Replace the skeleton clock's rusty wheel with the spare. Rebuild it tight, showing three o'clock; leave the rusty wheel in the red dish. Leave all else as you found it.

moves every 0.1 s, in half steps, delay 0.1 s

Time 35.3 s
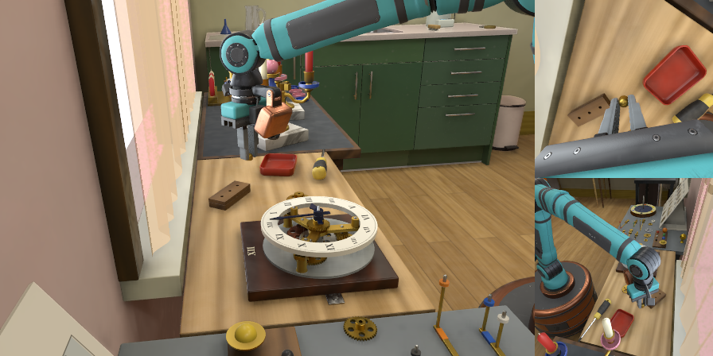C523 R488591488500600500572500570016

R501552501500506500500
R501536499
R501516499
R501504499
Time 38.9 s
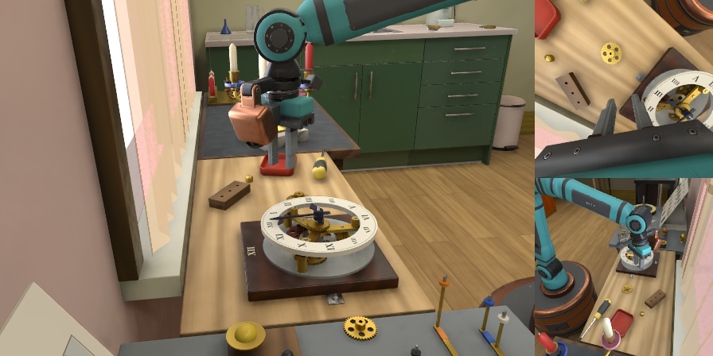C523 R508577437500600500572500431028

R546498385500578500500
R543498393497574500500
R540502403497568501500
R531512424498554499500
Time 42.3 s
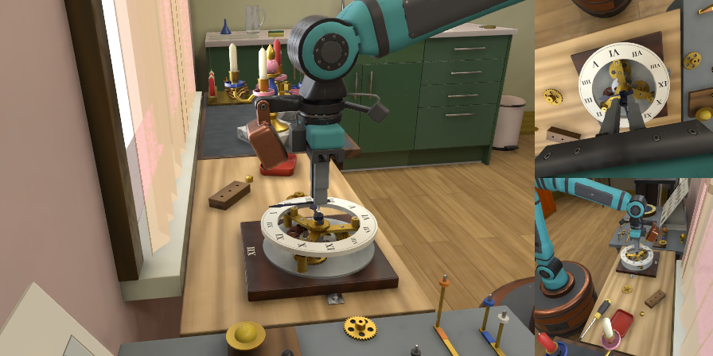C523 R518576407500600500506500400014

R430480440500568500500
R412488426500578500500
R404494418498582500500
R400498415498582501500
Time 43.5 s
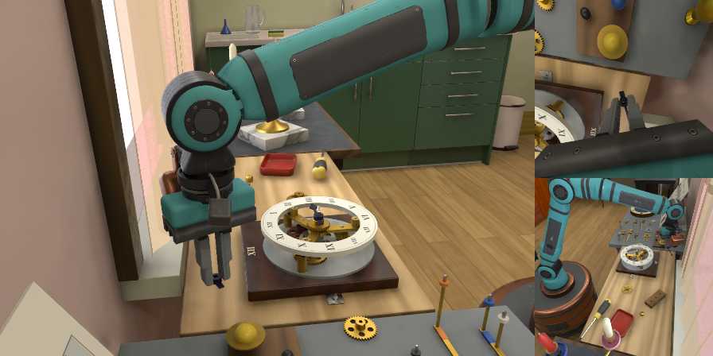C523 R480595375500600500411500454014

R503550499
R502534501
R502516501
hold
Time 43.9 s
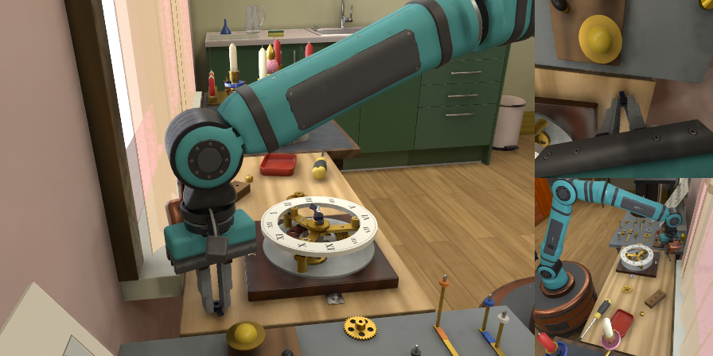C523 R480603374500600500410500457014

hold
hold
R502498501500500500513
hold
hold
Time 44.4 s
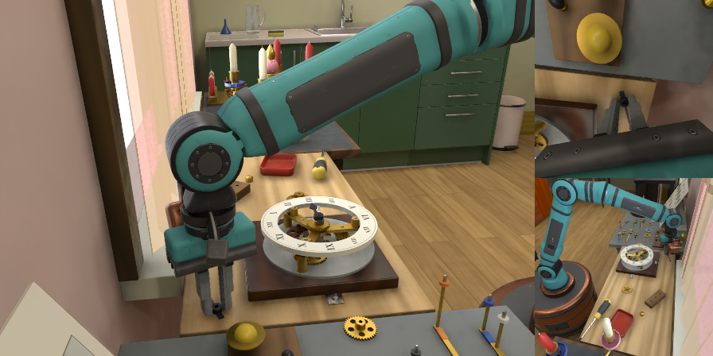C523 R480603374500600500410500456027

hold
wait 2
R504486502
R504474502
R502462501
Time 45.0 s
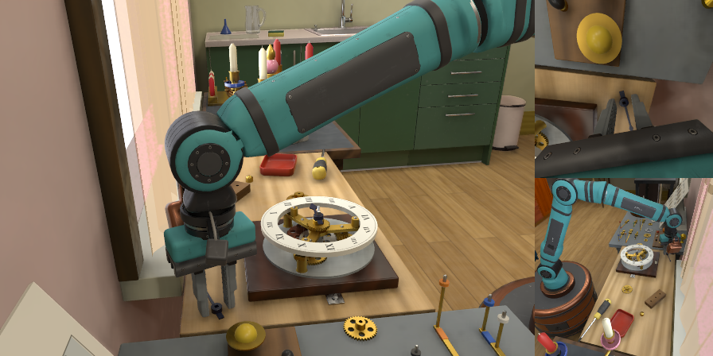C523 R480602374500600500410500456027

R501454503
R503440504500504500500
R510422507500510500500
R525408518500514500500
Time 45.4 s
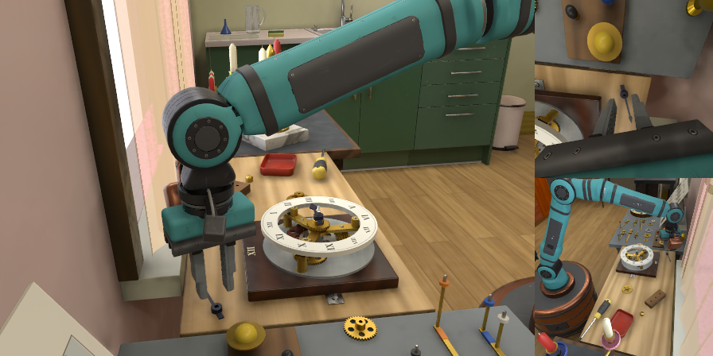C523 R480592375500600500409500459027

R542402534500518500500
R563420555500518500500
R581444568500520500500
R593472578500520500500
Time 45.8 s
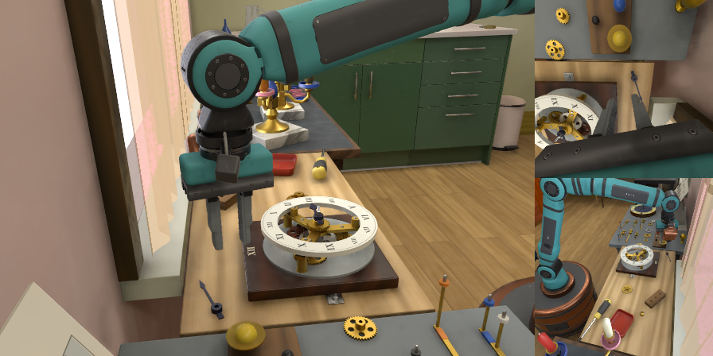C523 R490578383500600500405500469027

R597486582500520500500
R600494585500520500500
R599498583500520500500
R593500578500518498500
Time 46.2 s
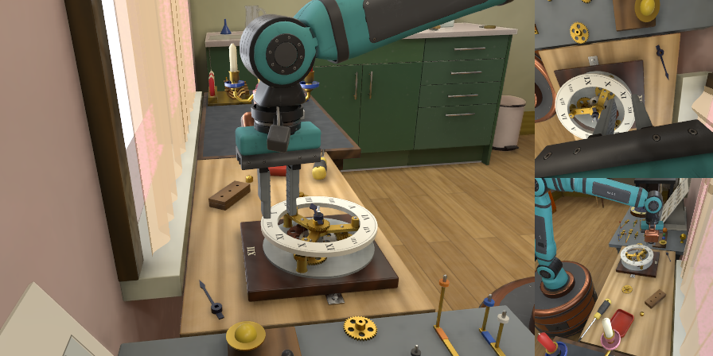C523 R507577398499600499402499481027

R583506569500516498500
R557518548502512498500
R534534529
R515542512
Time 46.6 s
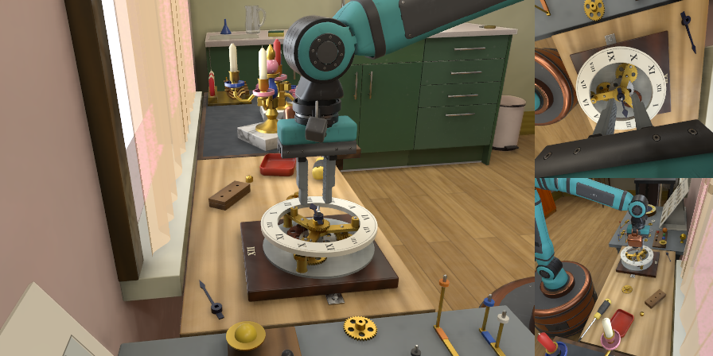C523 R518580407500600500401500490027

R508538505500500500500
R504522502
hold
hold
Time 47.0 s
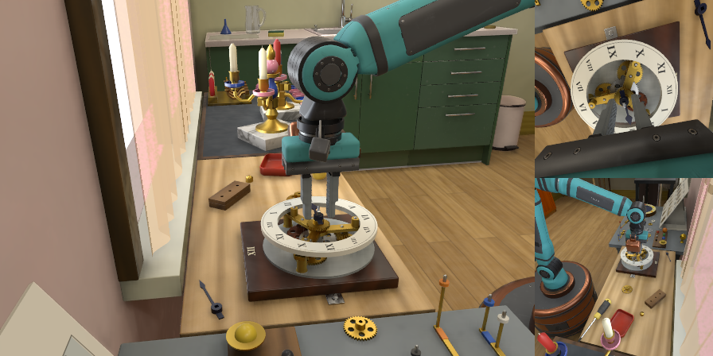C523 R519586408500600500401500490027

hold
R500496500500500500473
hold
hold
hold
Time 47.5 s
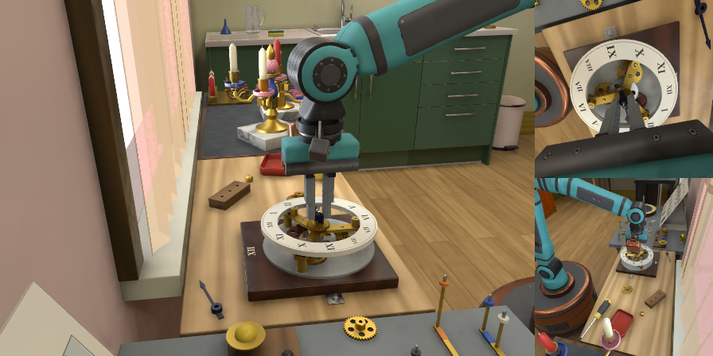C523 R519586408500600500401500490014

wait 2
R502486500
R502474500
R502458500
R506452505
R516452524
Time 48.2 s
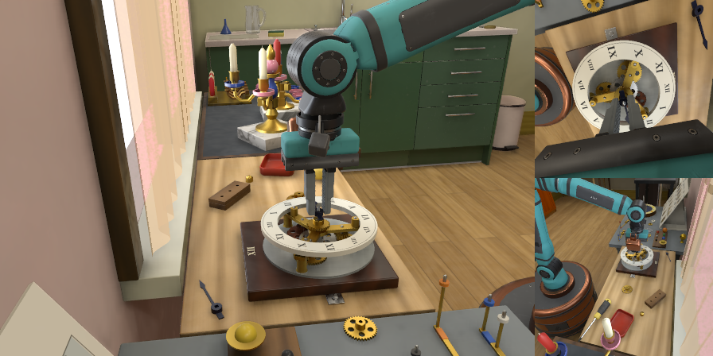C523 R519583408500600500401500490014

R527460547
R542474575
R551492592
R557498605
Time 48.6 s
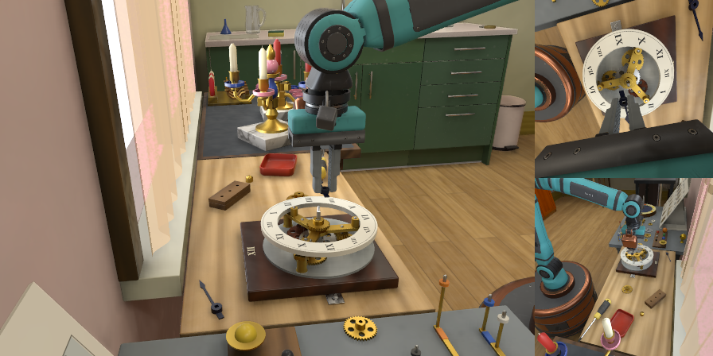C523 R524576416500600500401500490014

R561502607
R561512607
R558528601
R548556583
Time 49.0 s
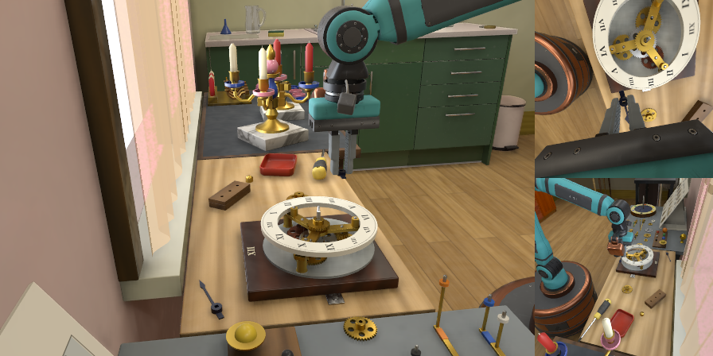C523 R534577435500600499401500490014

R536578564
R524590541
R514588524
R509574511
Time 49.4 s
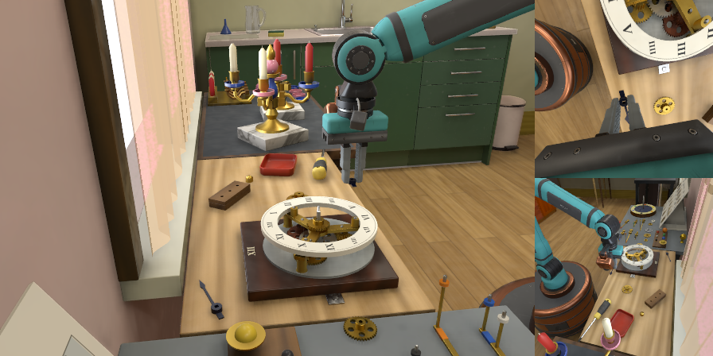C523 R540589446500600499401500490014

R504560504
R502544500
R502530500
R502514500
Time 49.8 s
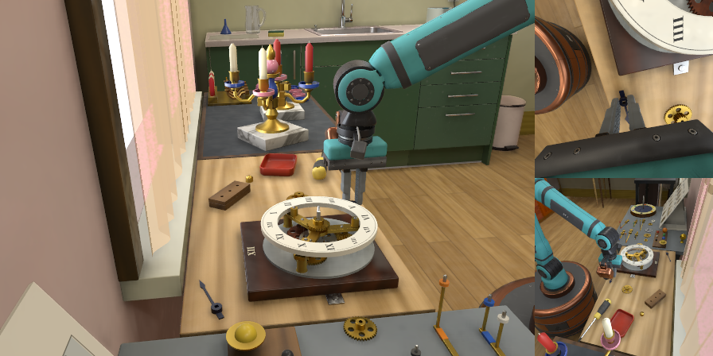C523 R540602447500600500401500490014

R502504500
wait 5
R500500498
hold
hold
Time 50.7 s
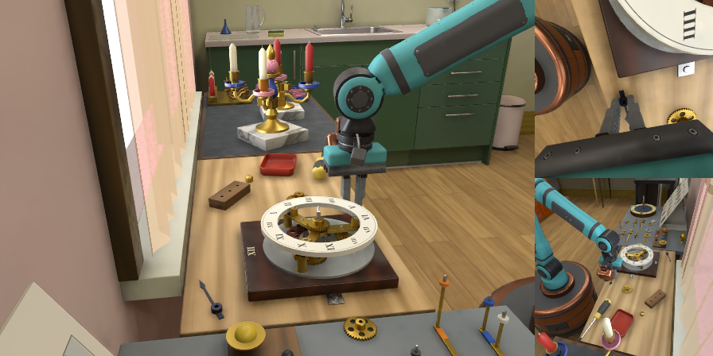C523 R541604447500600500401500490014

hold
R502500500500500502513
hold
hold
hold
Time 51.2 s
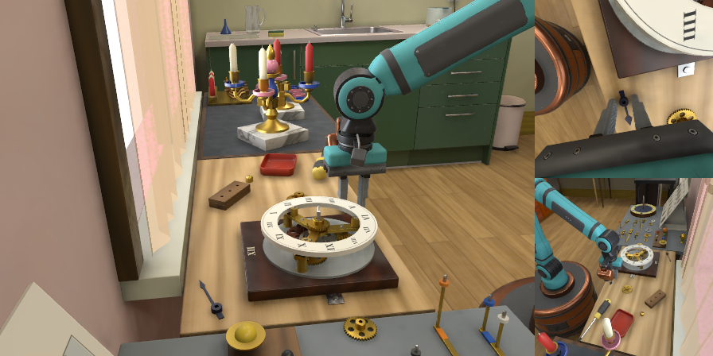C523 R541604447500600500401500490027

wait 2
R502486500
R502474500
R502462500
R500456500
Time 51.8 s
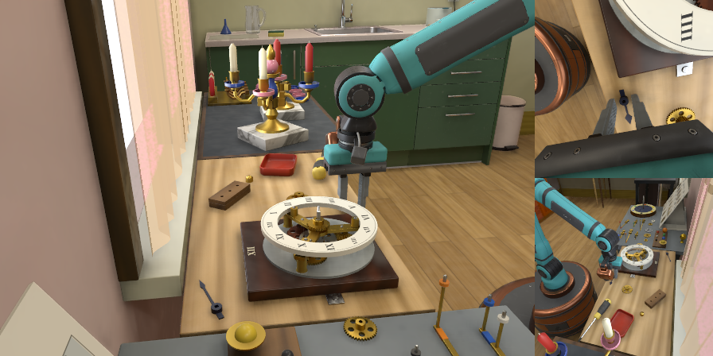C523 R541601447500600500401500490027

R500442498
R497428492
R490412477
R480406458
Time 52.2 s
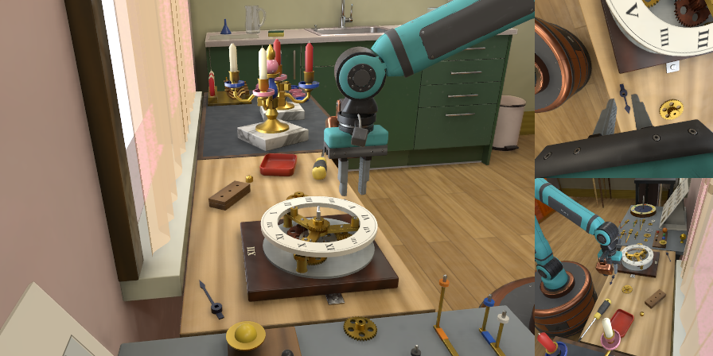C523 R540591446500600500401500490027

R465420434
R453444413
R444472398
R441488391
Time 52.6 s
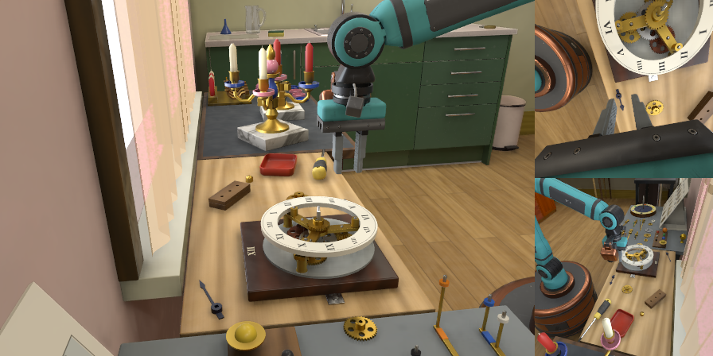C523 R535578436500600500401500490027

R443496391
R445500396
R453506409
R463516428
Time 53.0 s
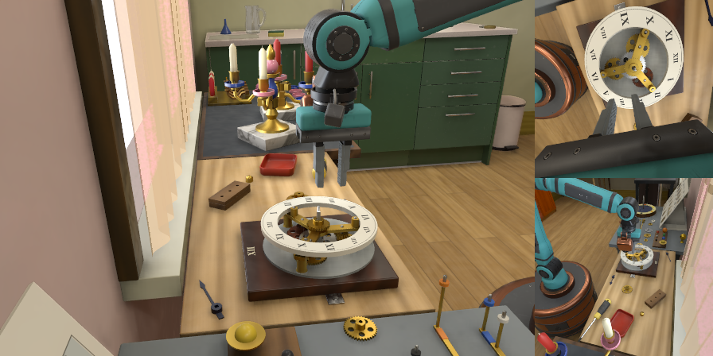C523 R524577417500600501401500490027

R480532458
R492544483
R500548498
R502540502
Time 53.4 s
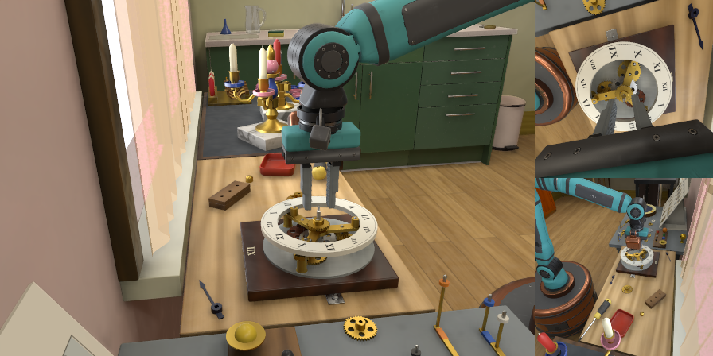C523 R519584407500600500401500490027

R502524502
hold
hold
hold
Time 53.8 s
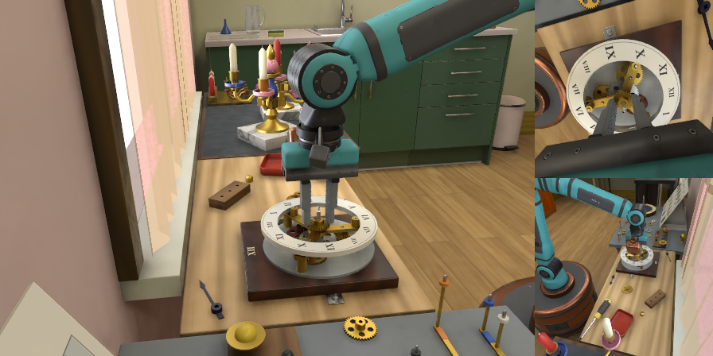C523 R519588407500600500401500490027

hold
hold
hold
R504496502
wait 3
R502498500500502500473
hold
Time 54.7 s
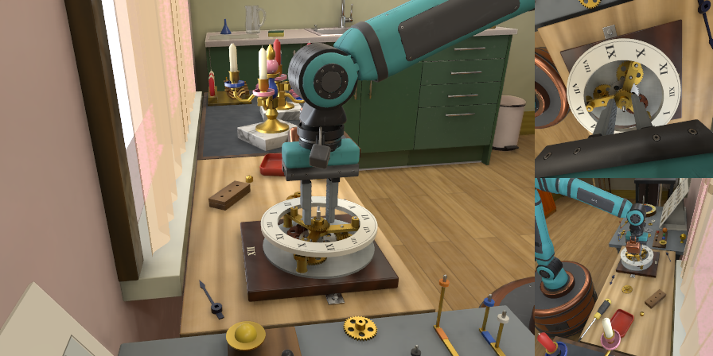C523 R519588408500600500401500490027

hold
hold
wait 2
R502480502
R502462502
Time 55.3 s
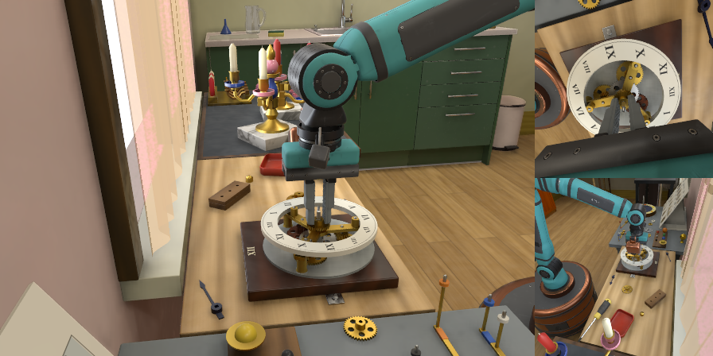C523 R519588407500600500400500490016

R502444502
R500440504
R484448523
R462462545
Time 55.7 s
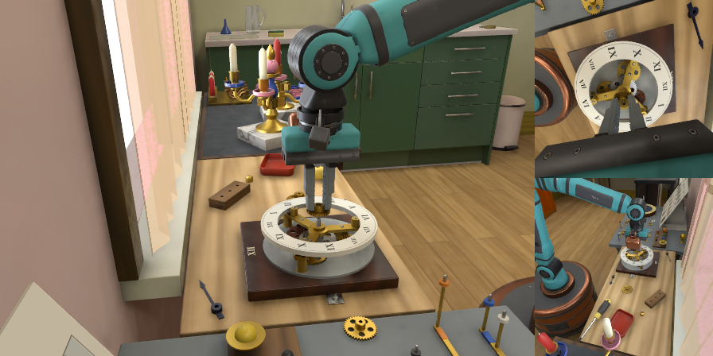C523 R519579408500600500400500490016

R439478570
R425488587
R418494597500500500500
R416498600
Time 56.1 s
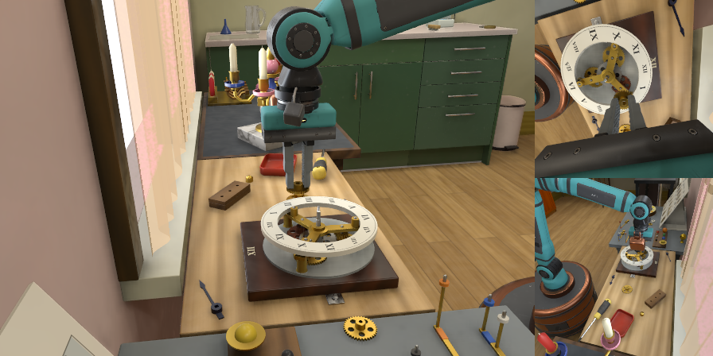C523 R507575420500600500400500490016

R414504598
R416516596
R427542585
R441570571
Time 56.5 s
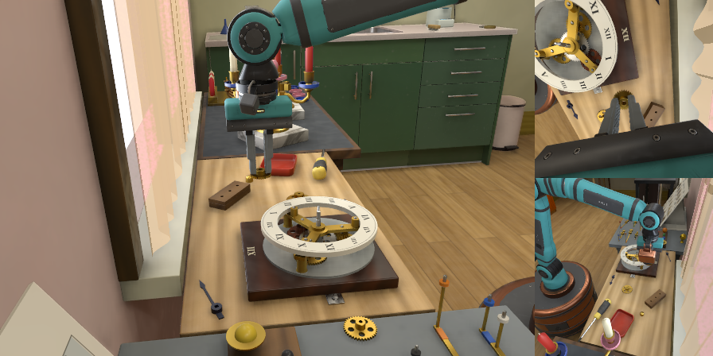C523 R492577438500600499400500490016

R461590548
R477594528
R491584513
R497568506
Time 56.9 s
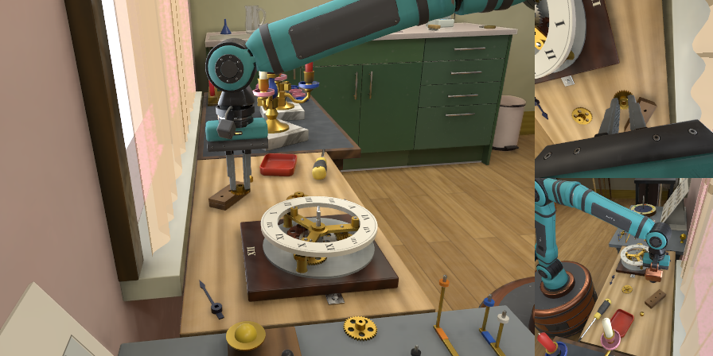C523 R485593446500600500400500490016

R502550502
R502534500
R502516500
hold
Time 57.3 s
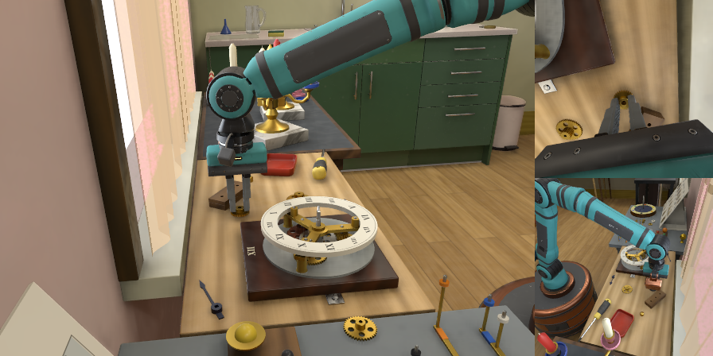C523 R484602446500600500400500490016

hold
R502498500500500500512
hold
hold
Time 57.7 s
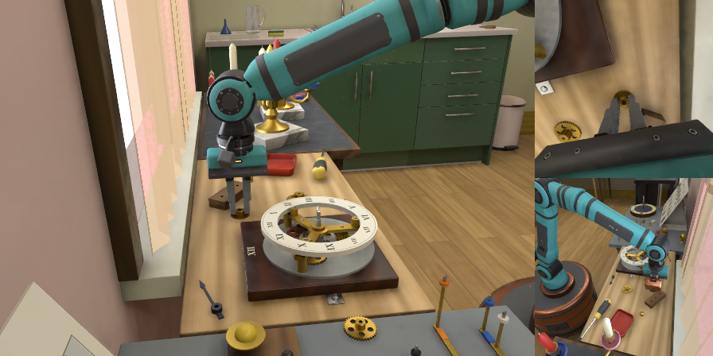C523 R484603446500600500400500490028

hold
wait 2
R502486502
R502474502
R502462500
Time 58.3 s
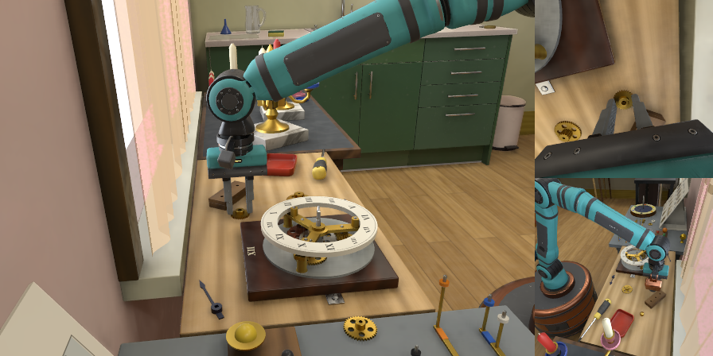C523 R484602446500600500400500490028

R502454500
R504440498
R509426495500500500540
R520414480500500500540
